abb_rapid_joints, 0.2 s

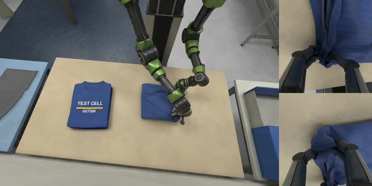R joints -39 31 55 24 -68 124, 521 169 32, 0 -18 -98, 0 -98 18, 3, tips 0 -9 142, 12 11 145, -12 11 145. L joints 11 -19 113 48 -100 85, 332 167 31, 0 -15 -99, 0 -99 15, 8, tips 0 11 143, 12 -13 145, -12 -14 145. Torso joints 684. Base. Camera 770 -64 942, -39 -4 -92, -13 99 1
T_ROB_R: MoveAbsJ [-39.4,31.4,54.8,24.0,-68.1,123.9], vmax, fine, tool0;
T_ROB_R: g_MoveTo 3.4;
T_ROB_R: Set_thumb [0.0,-9.4,142.0];
T_ROB_R: Set_index [11.5,11.0,144.7];
T_ROB_R: Set_middle [-11.5,11.2,144.9];
T_ROB_L: MoveAbsJ [10.8,-19.5,112.9,48.3,-100.2,85.4], vmax, fine, tool0;
T_ROB_L: g_MoveTo 7.6;
T_ROB_L: Set_thumb [0.0,11.5,142.5];
T_ROB_L: Set_index [11.5,-12.8,144.7];
T_ROB_L: Set_middle [-11.5,-13.6,145.2];
Set_torso [683.9];
Set_base [0.0,0.0,0.0];

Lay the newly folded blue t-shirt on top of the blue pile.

T_ROB_R: MoveAbsJ [-39.5,31.0,57.1,23.7,-69.6,124.7], vmax, fine, tool0;
T_ROB_R: g_MoveTo 0.0;
T_ROB_R: Set_thumb [0.0,1.6,137.1];
T_ROB_R: Set_index [11.5,1.3,140.7];
T_ROB_R: Set_middle [-11.5,0.4,140.7];
T_ROB_L: MoveAbsJ [10.8,-19.7,114.4,48.6,-101.1,86.4], vmax, fine, tool0;
T_ROB_L: g_MoveTo 0.0;
T_ROB_L: Set_thumb [0.0,-0.5,137.3];
T_ROB_L: Set_index [11.5,-2.7,140.9];
T_ROB_L: Set_middle [-11.5,-2.5,141.2];
Set_torso [709.4];
Set_base [0.0,0.2,0.0];
